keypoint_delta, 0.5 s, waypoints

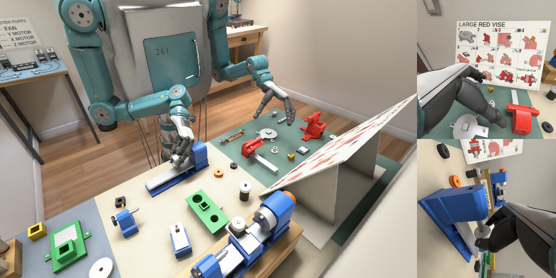R -117 429 460, -40 75 -52, 56 -25 -79, 20, tips 15 22 124, 15 70 125, 6 45 63. L 218 374 603, -26 77 -59, -92 0 40, 96, tips 15 12 123, 21 -106 124, 4 -106 125. Base. Camera 503, -2 61 80, 100 3 0

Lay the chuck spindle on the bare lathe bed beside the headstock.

R511499507508497489491505512t502533489i505469488m500500500 L500500500 B500500500
